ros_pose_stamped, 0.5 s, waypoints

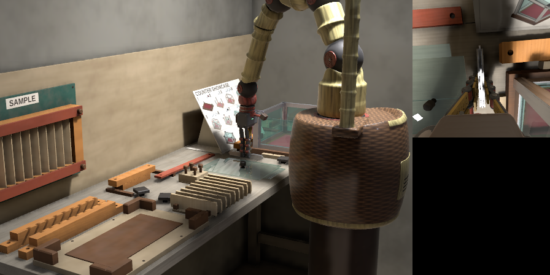R 486 -295 875, 0 -1 -100, -12 -99 1, 13. Base. Camera -380 1958 1556, 41 -88 -25, -91 -42 -1
pose: {position: {x: 0.4855, y: -0.2951, z: 0.8751}, orientation: {x: 0.998, y: -0.062, z: 0.000, w: 0.003}}
gripper: {position: 0.0127}
base: {forward: 0.0000, left: 0.0000, turn_left: 0.000}

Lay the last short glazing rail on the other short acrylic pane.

pose: {position: {x: 0.4308, y: -0.3215, z: 1.0409}, orientation: {x: 0.998, y: -0.053, z: 0.020, w: 0.003}}
gripper: {position: 0.0000}
